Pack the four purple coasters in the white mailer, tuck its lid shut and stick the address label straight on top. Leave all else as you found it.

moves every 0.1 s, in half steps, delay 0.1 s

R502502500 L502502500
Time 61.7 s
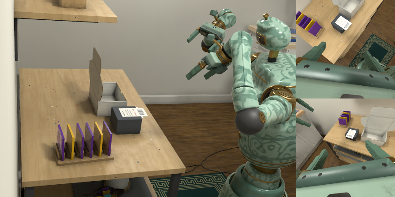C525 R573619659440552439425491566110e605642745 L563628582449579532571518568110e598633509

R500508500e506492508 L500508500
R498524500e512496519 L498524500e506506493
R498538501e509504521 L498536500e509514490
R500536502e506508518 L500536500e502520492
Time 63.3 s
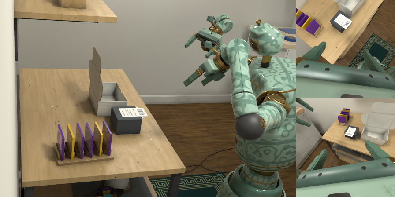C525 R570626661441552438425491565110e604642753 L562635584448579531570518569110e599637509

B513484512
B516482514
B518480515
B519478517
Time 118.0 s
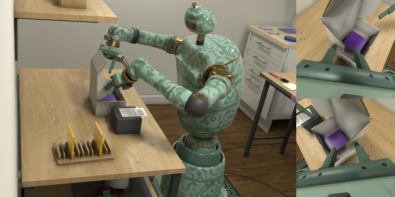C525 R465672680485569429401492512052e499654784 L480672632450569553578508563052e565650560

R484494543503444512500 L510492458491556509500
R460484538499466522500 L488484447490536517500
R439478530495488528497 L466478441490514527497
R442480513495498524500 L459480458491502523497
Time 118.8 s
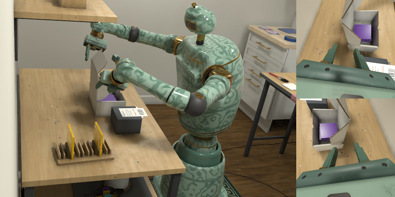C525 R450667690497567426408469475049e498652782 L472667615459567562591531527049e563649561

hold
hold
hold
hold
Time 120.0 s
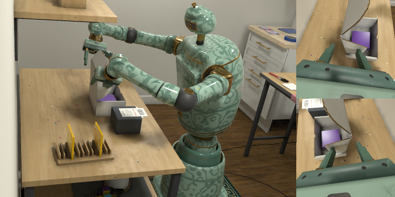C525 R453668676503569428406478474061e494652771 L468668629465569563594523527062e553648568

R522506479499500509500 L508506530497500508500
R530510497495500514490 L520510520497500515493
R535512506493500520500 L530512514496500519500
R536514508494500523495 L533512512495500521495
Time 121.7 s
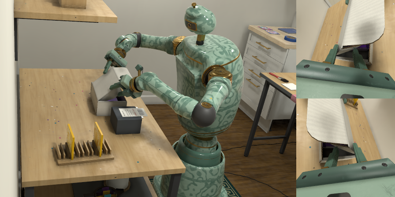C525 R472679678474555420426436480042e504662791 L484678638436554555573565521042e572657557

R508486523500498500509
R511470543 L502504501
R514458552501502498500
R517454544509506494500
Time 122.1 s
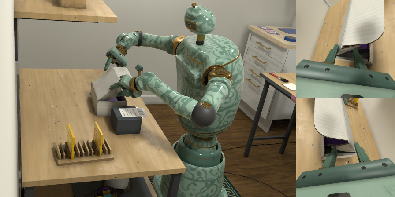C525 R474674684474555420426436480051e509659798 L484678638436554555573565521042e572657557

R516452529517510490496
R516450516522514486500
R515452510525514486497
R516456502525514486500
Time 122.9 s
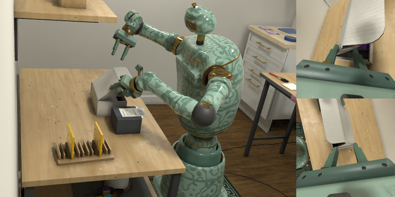C525 R482655684474577442414455478044e499639781 L484678638436554555573565521042e572657557

R526506408e470474415
R529506408
R527510411
R520520438
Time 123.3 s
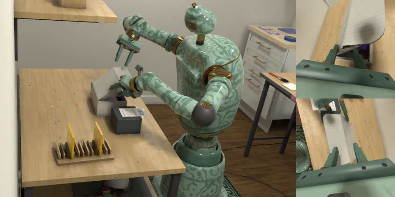C525 R488656663474578443414455478044e493635761 L484678638436554555573565521042e572657557

R513532472
R507540493
R506544499 L502502501500500500503
R504534501 L509494494
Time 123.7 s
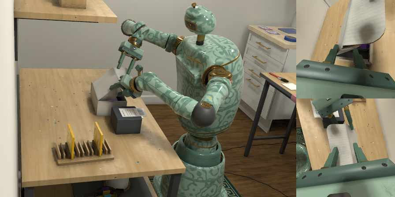C525 R491664657474578443414454478044e492639758 L484678638436554555573565521042e572657557

R504524501 L518484486500500500505
L529470474
R502506501 L532464462502500497488
L505478455507500480500
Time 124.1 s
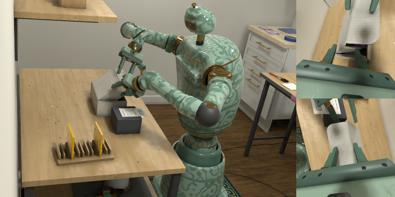C525 R491667657474577442414454478044e491640759 L489673633437554555573564521050e580654555

L472494453513502465485
L450506457516502457500
L442512461515502454489
L436518476515502454500
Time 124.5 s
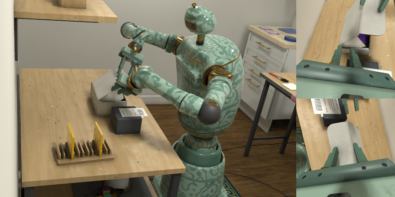C525 R491668657474577442414454478044e491640759 L484672624450562561586544525023e574653556

L428526490516502457494
L423536501513500460500
L425542513511500464495
R500502500 L441546534509500474500
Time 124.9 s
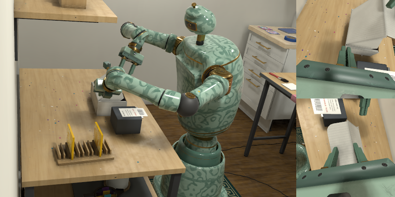C525 R491668657474577442414455478044e491640759 L468677621474567570596510526003e554652567

L462552554503498485500
L477554563
L491552565498498499500
L500538552
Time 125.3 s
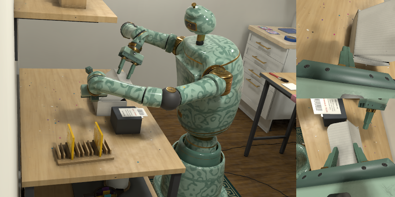C525 R491668657474577442414455478044e491640759 L459689634484567573596495526000e539657581

L506524536
L508514523
L505508513
L503504507
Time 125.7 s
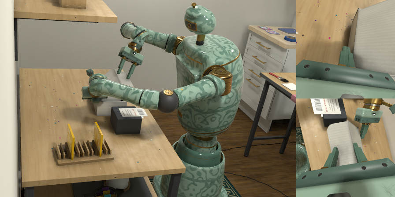C525 R491667657474577442414454478044e491640759 L460693641484567572596495526000e539659582

hold
hold
hold
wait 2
R500504500
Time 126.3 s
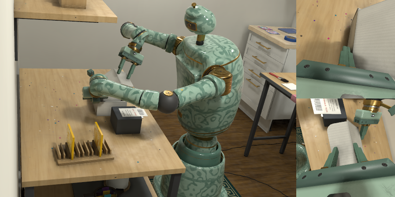C525 R491667657474577442414454478044e491640759 L460694642483567572596495527000e539660581

hold
hold
R500502500
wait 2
R496508499
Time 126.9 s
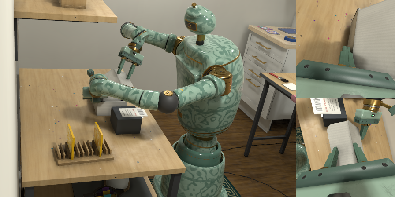C525 R491668657474578442414455478044e491641759 L460693642483567572596495527000e539660581

R491514499
R485522497500498500500
R479526495
R475528494
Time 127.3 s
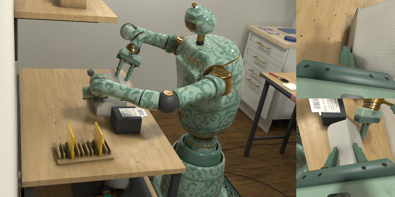C525 R488671656475578442414455477044e491643759 L460693642483567572596495527000e539660581

R471528492500500500497
R473530493
R479532495
R492536497
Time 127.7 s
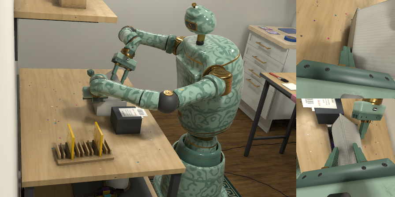C525 R483677655476578442414455477042e491647758 L460693642483567572596495527000e539660581

R504536501
R508532503
R506524502
hold
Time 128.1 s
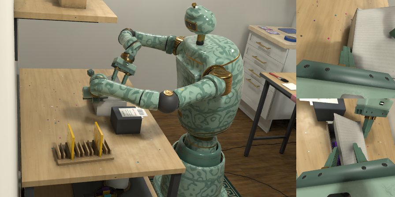C525 R484682655475577442414454477042e491650759 L460693642483567572596495526000e539660581

R500508500500500500505
R504508501
R508506503500502500514
R517504504
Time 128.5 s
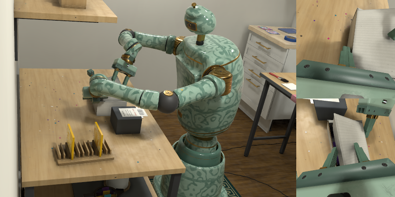C525 R485683656475577442414454477061e491651759 L460694642484567572596495526000e539660581

R523504506500500500511
R527510507
R524512505
R521522505
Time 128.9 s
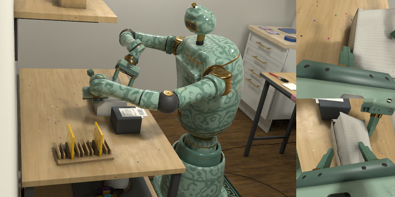C525 R489684657474577442414454478073e491651760 L460693642483567572596495526000e539660581

R517530504
R512532504
R510530503501500498503
R507526500
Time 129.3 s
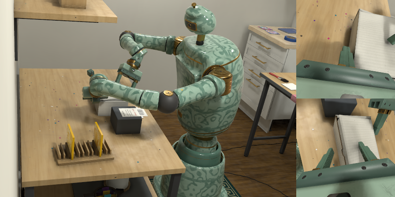C525 R492690658474577442414454477074e491654760 L460694642483567572596495527000e539660581

R506522502
R504516501
hold
hold
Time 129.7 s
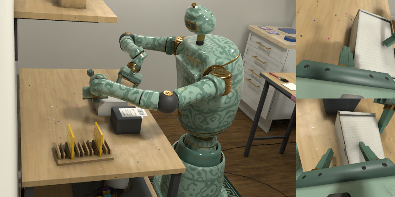C525 R493693658474577442414454477076e491656760 L460693642483567572596495527000e539660581

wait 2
R502488501 L503488490
R500468500500500497495 L507474476499500502510
R488446499498502496500 L525462459494498508506
R474438501496504492484 L542460444490496515509
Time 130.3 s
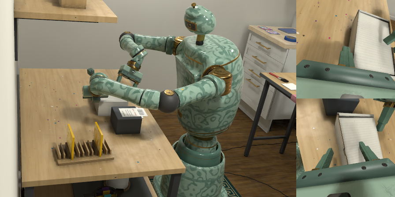C525 R493690658475577442414455478071e491654760 L460691639483567572596496527000e540658580

R450450504493510485500 L562466441484494523500
R427470506489516477483 L576478446480494528505e599476423
R415480506487520473500 L580484447478496531500
R414484507487520473484 L580486447478496531505
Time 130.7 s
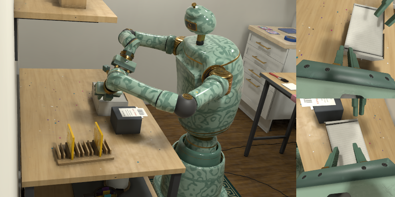C525 R479678659480577439406467489038e492653764 L475683625466571561593519530013e564652561

R415484506487520476500 L580488444478494531500
R414482507489520475486 L580488444478494531505
R414482507487520473500 L580488444478496531500
R418484505487518476493 L579488441478496531505
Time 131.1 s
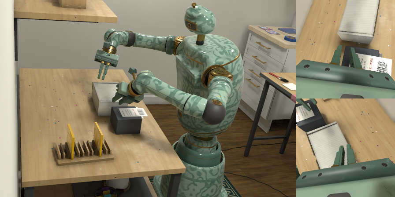C525 R460674660486574434401487506006e491654762 L492679612445570547584546529023e591651552

R438488505490514483500 L578490443478494531500
R459492503494510488500 L574490447477494528500
R482496502496506495500 L558492460482496522500
R496500499 L537496475490498515500
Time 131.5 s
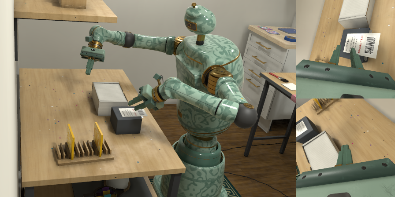C525 R448672661490571430401500515000e491654758 L509676600428562533569568523028e617650554

L518500488495500507500
L505502496499500502503
R502502501
hold
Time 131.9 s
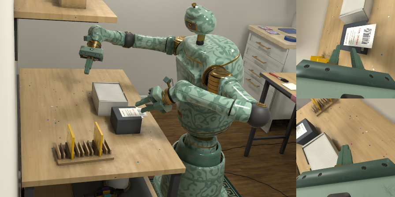C525 R447672661489571430401500516000e491654758 L512676598425559531566572521031e622649555

hold
hold
B497498500
B487492500
B475484500
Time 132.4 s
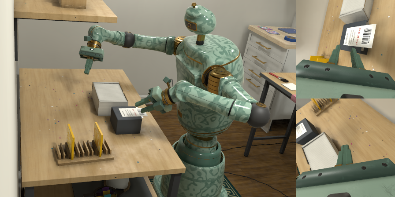C525 R448672661489571430401500516000e491654759 L512676598425559531566572521031e622649555

B465477500
B459474500
B460475500
B466479500
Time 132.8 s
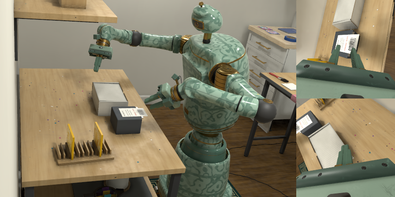C525 R461671676489571430401500516000e506654775 L526676613425559531566572521031e637649572

B476486500
B489494500
L498504496
hold
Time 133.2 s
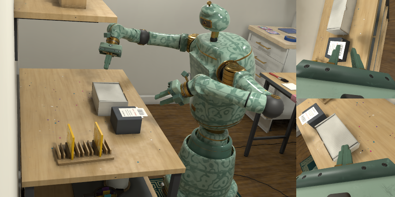C525 R468671684489571430401500516000e511654781 L533676620425559530566572521031e642649577

hold
hold
hold
hold
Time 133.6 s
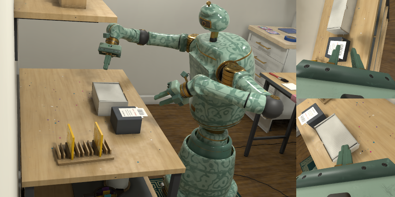C525 R468671683489571430401500516000e511654780 L533676619425559531566572521031e642649577

hold
hold
L496510499498500506500
L489522495496500512500
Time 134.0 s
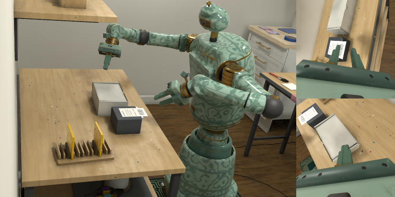C525 R468672683489571430401500516000e511654780 L532676619425559531566572521031e642649577

L480536490494500518500
L472546487493500524497
L468542490493500524500
L470534491493500520500
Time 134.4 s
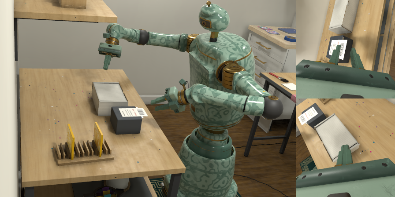C525 R468672683489571430401500516000e511654780 L528683617418550528555581518028e641650577

L470518491495500511500
L471506492
L477500494
L486500495500500500497
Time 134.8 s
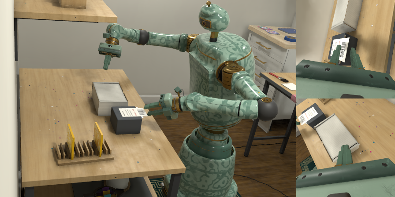C525 R468672683489571430401500516000e511654780 L521687615414543527548587515028e636652575

hold
L500500500
hold
L500502500500500500475
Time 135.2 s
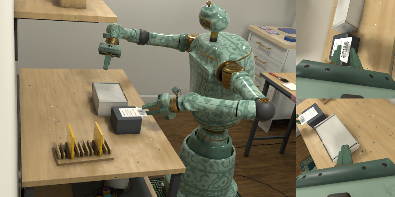C525 R468672683489571430401500516000e511654780 L519687615414543527548587515025e634652575

hold
hold
hold
hold
